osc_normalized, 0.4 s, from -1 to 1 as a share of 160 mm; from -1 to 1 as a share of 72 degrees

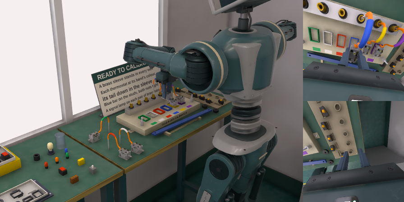R 370 -402 127, 0 -1 -100, 0 -100 1, 31. L 440 -47 105, 0 0 -100, 1 -100 0, 24. Base. Camera -692 1211 849, 64 -65 -42, -71 -70 0

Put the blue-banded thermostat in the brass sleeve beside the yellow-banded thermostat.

[0.000, 0.000, 0.000, 0.000, 0.000, 0.000, 0.44, 0.003, 0.000, -0.031, 0.000, 0.000, 0.000, 0.73, 0.000, 0.000, 0.000]
